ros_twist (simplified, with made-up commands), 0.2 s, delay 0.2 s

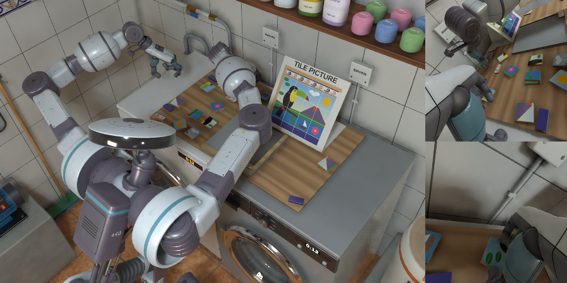R 910 209 51, 0 0 -100, 84 -54 0, 30, tips 24 23 135, 24 92 135, 9 55 79. L 664 465 144, 1 1 -100, -65 76 0, 37, tips 23 -18 142, 23 -98 144, 8 -54 93. Base. Camera -248 -791 1314, 46 51 -73, 68 -73 -8

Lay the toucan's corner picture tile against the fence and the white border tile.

right_twist: {linear: {x: -0.173, y: -0.150, z: 0.040}, angular: {x: 0.01, y: -0.04, z: 1.26}}
right_gripper: {position: 0.015}
right_thumb: {thumb_x: 0.000, thumb_y: 0.000, thumb_z: 0.000}
right_index: {index_x: 0.000, index_y: 0.000, index_z: 0.000}
right_middle: {middle_x: 0.000, middle_y: 0.000, middle_z: 0.000}
left_twist: {linear: {x: 0.000, y: 0.000, z: 0.000}, angular: {x: 0.00, y: 0.00, z: 0.00}}
left_gripper: {position: 0.037}
left_thumb: {thumb_x: 0.000, thumb_y: 0.000, thumb_z: 0.000}
left_index: {index_x: 0.000, index_y: 0.000, index_z: 0.000}
left_middle: {middle_x: 0.000, middle_y: 0.000, middle_z: 0.000}
cmd_vel: {linear: {x: 0.000, y: 0.000}, angular: {z: 0.00}}
